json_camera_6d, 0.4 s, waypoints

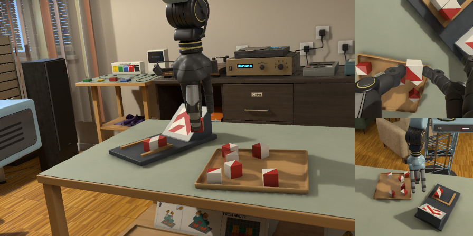R 52 2 1026, 10 96 28, 14 -29 95, 27, tips 0 -26 176, 30 100 174, 0 24 178, -30 100 173. Camera 380, -9 -97 -25
{"arm": {"position": [0.052, 0.002, 1.026], "rotation": [-0.986, 0.052, 0.160, 0.138, -0.290, 0.947], "gripper": 0.027, "thumb": [0.000, -0.026, 0.176], "index": [0.030, 0.100, 0.174], "middle": [0.000, 0.024, 0.178], "ring": [-0.030, 0.100, 0.173]}}

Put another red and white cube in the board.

{"arm": {"position": [-0.032, 0.010, 1.056], "rotation": [-0.953, 0.148, -0.263, -0.293, -0.241, 0.925], "gripper": 0.013, "thumb": [0.000, -0.020, 0.174], "index": [0.030, 0.101, 0.173], "middle": [0.000, 0.015, 0.176], "ring": [-0.030, 0.100, 0.173]}}
